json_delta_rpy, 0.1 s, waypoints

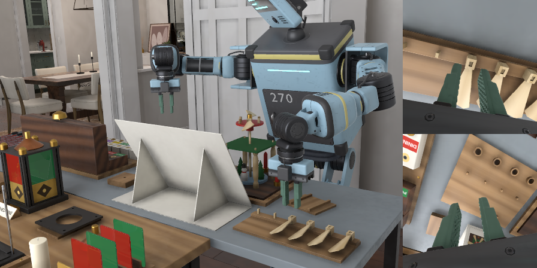R 390 -400 232, 0 0 -100, -61 79 0, 26. L 626 260 77, -5 1 -100, 0 100 1, 24. Base. Camera 1658 788 551, -76 -61 -24, -62 78 -4

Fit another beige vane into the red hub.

{"right": {"position": {"x": -0.5, "y": -0.8, "z": 0.1}}, "left": {"position": {"x": 0.7, "y": 2.3, "z": -15.8}, "rotation": {"roll": 0.0, "pitch": -0.1, "yaw": -1.3}}, "base": {"forward": 0.6, "left": -0.4, "turn_left": 0.0}}
